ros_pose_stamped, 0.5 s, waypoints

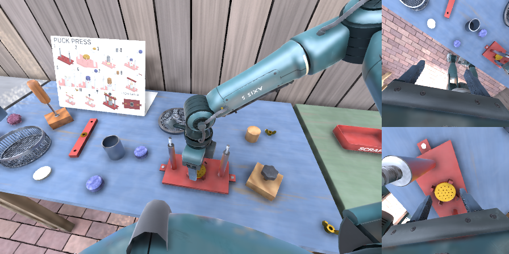R 369 -83 896, 1 -1 -100, 86 -50 1, 68. L 351 297 1168, -1 -1 -100, 0 -100 1, 96. Base. Camera 109 -15 1327, 70 -13 -71, -18 -98 0
right_pose: {position: {x: 0.3689, y: -0.0830, z: 0.8955}, orientation: {x: 0.867, y: 0.499, z: 0.000, w: 0.007}}
right_gripper: {position: 0.0684}
left_pose: {position: {x: 0.3514, y: 0.2966, z: 1.1676}, orientation: {x: 1.000, y: 0.000, z: -0.005, w: 0.003}}
left_gripper: {position: 0.0959}
base: {forward: 0.0000, left: 0.0000, turn_left: 0.000}

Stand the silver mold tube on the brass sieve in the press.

right_pose: {position: {x: 0.3600, y: -0.1317, z: 1.0148}, orientation: {x: 0.867, y: 0.499, z: -0.005, w: 0.008}}
left_pose: {position: {x: 0.4242, y: 0.2408, z: 1.0607}, orientation: {x: 1.000, y: 0.000, z: -0.005, w: 0.003}}
left_gripper: {position: 0.0740}
base: {forward: 0.0000, left: 0.0001, turn_left: 0.000}
